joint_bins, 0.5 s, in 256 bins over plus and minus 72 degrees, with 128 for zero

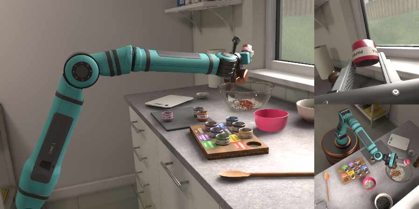R joints 19 21 77 108 40 68, 1039 -191 252, 94 32 8, 32 -95 4, 43. Camera -75 -1156 410, 52 81 -25, 83 -56 -7

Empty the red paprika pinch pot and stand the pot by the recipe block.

140 119 131 76 135 112 83
